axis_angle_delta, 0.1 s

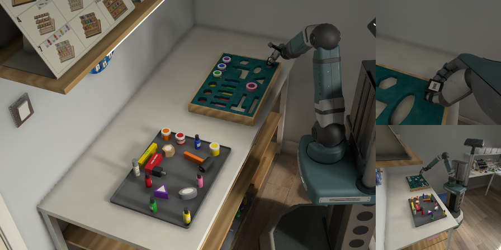R 196 -585 81, 49 -28 -83, -43 -90 5, 30, tips 15 24 125, 21 68 125, 5 70 125. Base. Camera 482 1290 1338, 5 -75 -66, -100 -2 -6

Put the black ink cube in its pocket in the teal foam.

position: 0.1 -0.1 -0.3; rotation: -0.20 -0.72 -0.66 0.3; gripper: 1.5; thumb: 0.1 1.1 -0.3; index: 0.0 -0.6 -0.1; middle: -0.1 -0.4 -0.2
base: 0.0 0.0 0.0
